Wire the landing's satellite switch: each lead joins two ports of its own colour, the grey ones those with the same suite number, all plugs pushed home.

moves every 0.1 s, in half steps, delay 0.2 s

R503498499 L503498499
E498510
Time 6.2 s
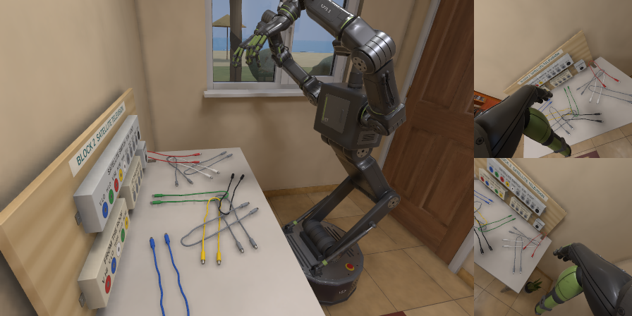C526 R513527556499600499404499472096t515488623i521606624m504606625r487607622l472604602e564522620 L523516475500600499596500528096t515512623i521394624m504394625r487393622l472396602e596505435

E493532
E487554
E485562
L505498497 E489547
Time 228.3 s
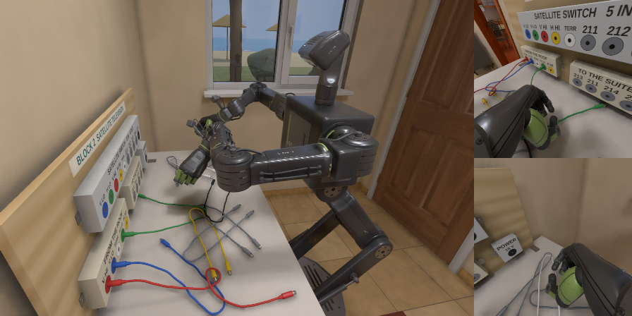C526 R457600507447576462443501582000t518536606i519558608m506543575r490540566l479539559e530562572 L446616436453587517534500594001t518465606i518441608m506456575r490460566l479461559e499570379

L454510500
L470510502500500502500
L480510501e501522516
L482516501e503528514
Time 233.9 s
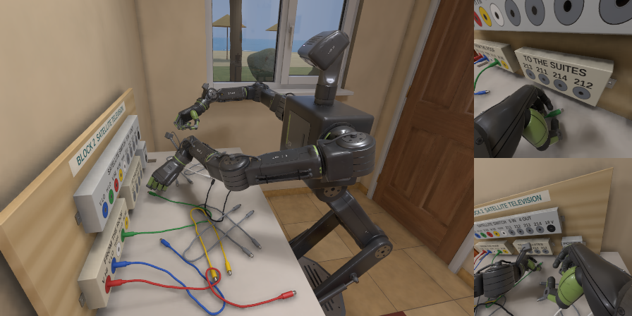C526 R447589494508565424401500489009t518529606i518564608m506543575r490540566l479539559e533562573 L423632452457586525550500586009t518471607i518436608m506457574r490460566l479461559e502585399

hold
hold
R504498498
R506498496
hold
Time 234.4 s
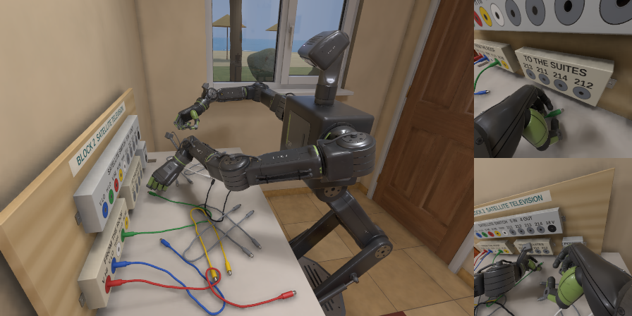C526 R447589494508565424401500489009t518529606i518564608m506543575r490540566l479539559e533562573 L423632452457586525550500586009t518471607i518436608m506457574r490460566l479461559e502585399

hold
R502496498
hold
L500504494
L495514486500498500500
L493520480500496500500
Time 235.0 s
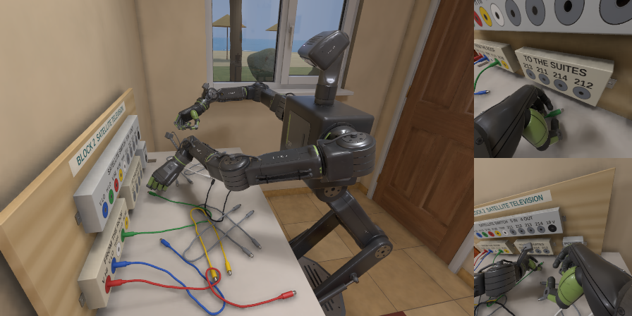C526 R448589494508565424401500489009t518529606i518564608m506543575r490540566l479539559e533562573 L423633452457586526550500586009t518471607i518436608m506457574r490460566l479461559e502585399

L495522482500496500500
L497522486500496500500
L500520492
L502518498
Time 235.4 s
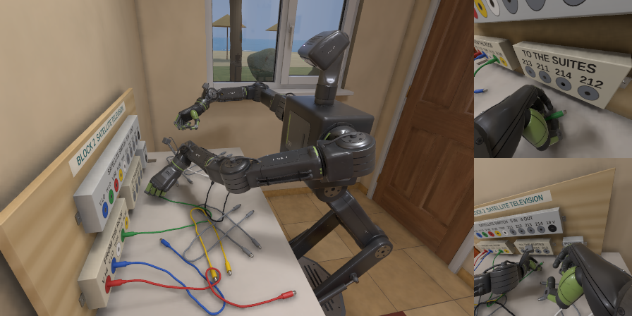C526 R448589494508565424401500489009t518529606i518564608m506543575r490540566l479539559e533562573 L421638449456587524548500588009t518471607i518436608m506457574r490460566l479461559e503587399

L502518498
L502514498
hold
hold
